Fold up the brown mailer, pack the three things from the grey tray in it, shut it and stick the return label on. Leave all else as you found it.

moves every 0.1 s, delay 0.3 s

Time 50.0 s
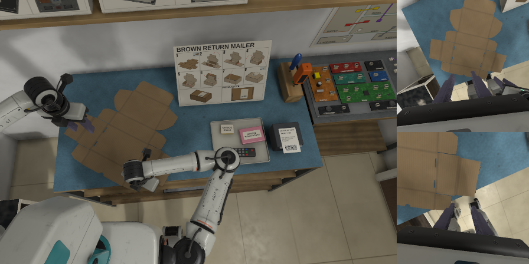C569 R452767294500600500589500454050e526709304 L399716335501600500599499487051e347646281

R500509500 L457546509500505500500e470536499
R500509500 L457546508500505501500
R500508500 L459546508501506501500e478532495
R500508500 L461548507501506500500e481533496
R500509500 L464551507500505500500
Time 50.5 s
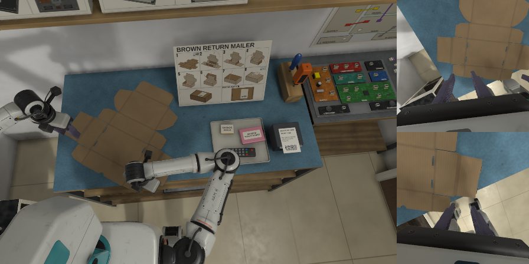C569 R452772294500600500589500454050e526712303 L375741340501600499597499476051e328665282

R500509500 L471555506500503500500
R500509500 L480555504501502501500
R500512500 L490541502501502501500
R500515500 L497524501
R501513500 L500514500e499511501
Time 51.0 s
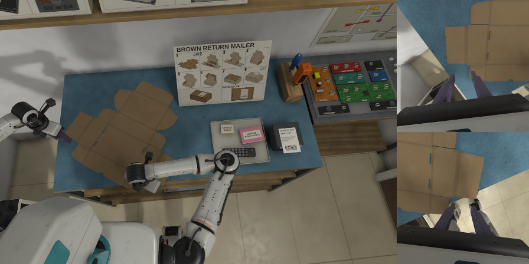C569 R452776294500600500589500454050e527714303 L355769344501600499594499467051e319682281

R501511500 L501510500e498509499
R500508500 L500508500e499507500
R499506500 L500506500e500502500
L500504500e500501500
R500504500
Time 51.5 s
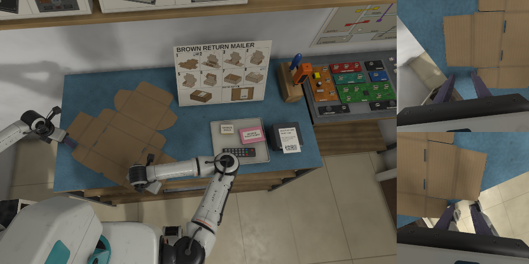C569 R452783294500600500589500454050e527718301 L352783344500600500594500465051e319689282

hold
hold
R496503502 L500503500
R492502504 L501503499
R488502506 L505502497
